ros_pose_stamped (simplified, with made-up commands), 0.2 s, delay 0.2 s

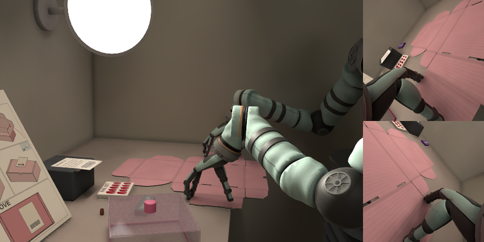R 485 -328 796, -10 -1 -100, 99 9 -10, 81, tips 13 -10 103, 18 89 104, 4 89 105. L 485 70 797, -10 3 -99, -96 26 10, 81, tips 13 10 103, 18 -89 104, 3 -90 105. Base. Camera 424 884 1120, 16 -97 -17, -99 -17 3
right_pose: {position: {x: 0.4847, y: -0.3278, z: 0.7965}, orientation: {x: -0.675, y: -0.736, z: 0.036, w: 0.033}}
right_gripper: {position: 0.0806}
right_thumb: {thumb_x: 0.0127, thumb_y: -0.0105, thumb_z: 0.1033}
right_index: {index_x: 0.0176, index_y: 0.0895, index_z: 0.1041}
right_middle: {middle_x: 0.0036, middle_y: 0.0892, middle_z: 0.1049}
left_pose: {position: {x: 0.4855, y: 0.0705, z: 0.7972}, orientation: {x: 0.609, y: -0.792, z: -0.040, w: 0.031}}
left_gripper: {position: 0.0806}
left_thumb: {thumb_x: 0.0128, thumb_y: 0.0103, thumb_z: 0.1033}
left_index: {index_x: 0.0179, index_y: -0.0894, index_z: 0.1041}
left_middle: {middle_x: 0.0033, middle_y: -0.0902, middle_z: 0.1054}
base: {forward: 0.0000, left: 0.0000, turn_left: 0.000}

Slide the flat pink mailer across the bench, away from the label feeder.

right_pose: {position: {x: 0.4851, y: -0.3275, z: 0.8058}, orientation: {x: -0.674, y: -0.737, z: 0.038, w: 0.036}}
right_thumb: {thumb_x: 0.0126, thumb_y: -0.0103, thumb_z: 0.1033}
right_index: {index_x: 0.0178, index_y: 0.0890, index_z: 0.1043}
right_middle: {middle_x: 0.0037, middle_y: 0.0879, middle_z: 0.1055}
left_pose: {position: {x: 0.4863, y: 0.0705, z: 0.8065}, orientation: {x: 0.609, y: -0.792, z: -0.043, w: 0.032}}
left_thumb: {thumb_x: 0.0128, thumb_y: 0.0106, thumb_z: 0.1036}
left_index: {index_x: 0.0178, index_y: -0.0889, index_z: 0.1044}
left_middle: {middle_x: 0.0033, middle_y: -0.0898, middle_z: 0.1052}
